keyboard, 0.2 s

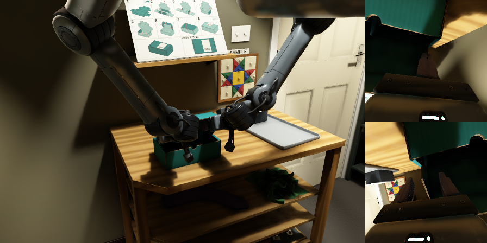R 101 389 927, -31 48 82, -94 -4 -34, 65. L -74 391 854, -35 48 80, -91 3 -42, 2. Base. Camera 1308, -1 37 93, 100 3 0

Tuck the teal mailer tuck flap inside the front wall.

R> d9 r10 s16 L> x2
